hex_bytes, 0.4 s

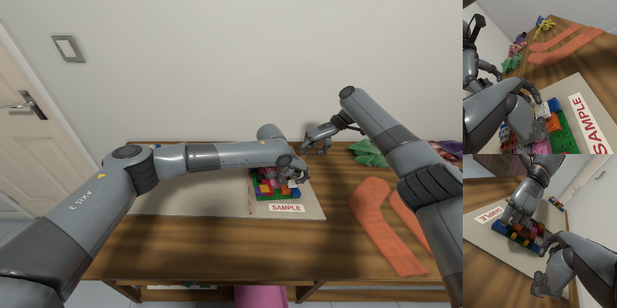R 328 405 526, -1 100 0, -100 -1 9, 16, tips 17 23 108, 26 69 109, 6 44 75, -13 40 66. L 218 446 406, 0 100 -1, -97 -1 -23, 14, tips 17 -24 108, 26 -66 109, 6 -45 65, -13 -42 58. Base. Head 3 38. Camera 505, 0 61 79, 100 0 0

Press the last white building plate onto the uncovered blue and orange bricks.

800800800800800800D4B8008008008008008008008008008008008007F97FF83C800800800FFF800800800800800800800800800800800800800800800800800
